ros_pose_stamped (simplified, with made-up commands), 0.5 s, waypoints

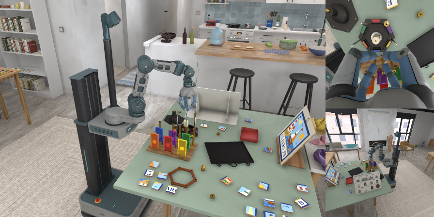R 517 208 1027, 1 0 -100, 52 -85 0, 28, tips 0 -24 157, 24 0 157, 0 24 157, -23 0 157. Base. Camera 950 -1283 1801, -34 82 -45, 92 38 0
pose: {position: {x: 0.5168, y: 0.2083, z: 1.0266}, orientation: {x: -0.962, y: -0.272, z: -0.005, w: 0.001}}
gripper: {position: 0.0283}
thumb: {thumb_x: 0.0000, thumb_y: -0.0237, thumb_z: 0.1573}
index: {index_x: 0.0235, index_y: 0.0000, index_z: 0.1572}
middle: {middle_x: 0.0000, middle_y: 0.0236, middle_z: 0.1570}
ring: {ring_x: -0.0231, ring_y: 0.0000, ring_z: 0.1571}
base: {forward: 0.0000, left: 0.0000, turn_left: 0.000}

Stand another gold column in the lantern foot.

pose: {position: {x: 0.4590, y: 0.0939, z: 0.9767}, orientation: {x: -0.962, y: -0.272, z: -0.001, w: 0.000}}
gripper: {position: 0.0285}
thumb: {thumb_x: 0.0000, thumb_y: -0.0238, thumb_z: 0.1573}
index: {index_x: 0.0239, index_y: 0.0000, index_z: 0.1573}
middle: {middle_x: 0.0000, middle_y: 0.0232, middle_z: 0.1571}
ring: {ring_x: -0.0236, ring_y: 0.0000, ring_z: 0.1571}
base: {forward: 0.0001, left: 0.0000, turn_left: 0.000}
